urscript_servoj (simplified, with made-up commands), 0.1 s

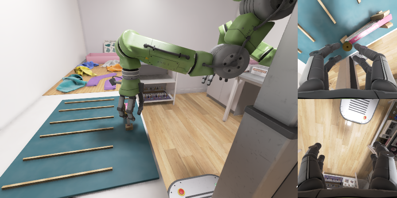R joints -26 -42 67 91 112 157 32, 332 -71 136, 0 0 -100, -28 96 0, 126, tips 18 -74 147, 18 74 147, -18 74 147, -18 -74 147. L joints 75 -58 69 92 133 129 -157, 140 422 82, 0 0 -100, 82 -58 0, 33, tips 18 24 146, 18 -25 147, -18 -23 147, -18 23 147. Torso joints 761. Base. Camera -317 451 370, 88 -18 -44, -19 -98 2
right: servoj([-0.4622, -0.7341, 1.1753, 1.5856, 1.9563, 2.7445, 0.5621])
right: rq_move(0)
right: set_thumb([0.018, -0.074, 0.147])
right: set_index([0.018, 0.074, 0.147])
right: set_middle([-0.018, 0.074, 0.147])
right: set_ring([-0.018, -0.074, 0.147])
left: servoj([1.3072, -1.0066, 1.2024, 1.6061, 2.3267, 2.2570, -2.7362])
left: rq_move(187)
left: set_thumb([0.018, 0.024, 0.146])
left: set_index([0.018, -0.025, 0.147])
left: set_middle([-0.018, -0.023, 0.147])
left: set_ring([-0.018, 0.023, 0.147])
set_torso([0.761])
set_base([0.000, 0.000, 0.0000])

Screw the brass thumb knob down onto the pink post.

left: servoj([1.2816, -0.9685, 1.1449, 1.6460, 2.3006, 2.2944, -2.4116])
left: rq_move(192)
left: set_thumb([0.019, 0.023, 0.146])
left: set_middle([-0.018, -0.024, 0.146])
left: set_ring([-0.018, 0.023, 0.146])
set_base([0.000, 0.000, -0.0005])
